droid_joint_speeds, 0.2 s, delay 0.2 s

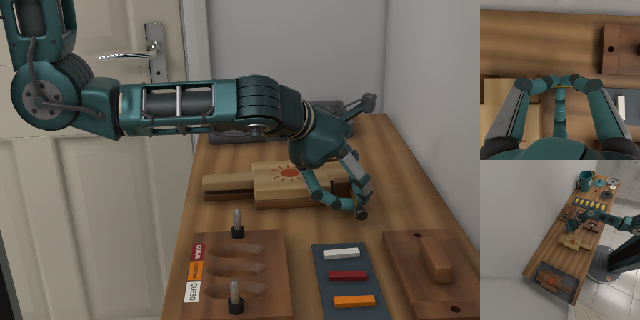R joints 16 -8 99 51 -51 86, 483 -36 35, 52 -10 -85, -58 -77 -27, 7, tips 0 -10 150, 8 4 150, -13 8 152. Torso joints 811. Base. Camera 153 -772 453, 18 90 -40, 97 -22 -5

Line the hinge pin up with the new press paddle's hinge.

[0.00, 0.00, 0.00, 0.00, 0.00, 0.00, 0.96, 0.000, -0.027, 0.007, 0.033, 0.020, 0.012, -0.029, 0.016, 0.011, 0.000, 0.000, 0.000, 0.00]
